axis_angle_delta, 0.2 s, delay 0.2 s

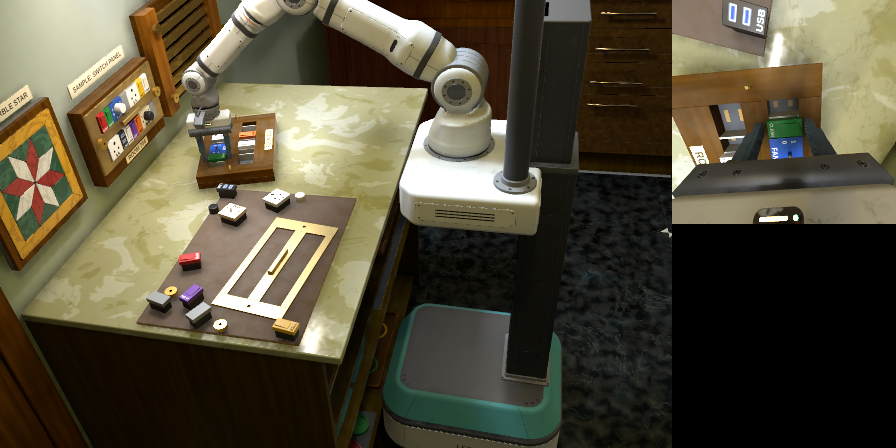R 707 -5 57, 0 0 -100, 95 33 0, 56. Base. Camera -88 1347 940, 27 -75 -60, -96 -26 -9

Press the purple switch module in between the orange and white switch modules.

position: -0.1 0.4 0.9; rotation: -0.80 0.24 0.54 0.5; gripper: 5.8
base: 0.0 0.0 0.0
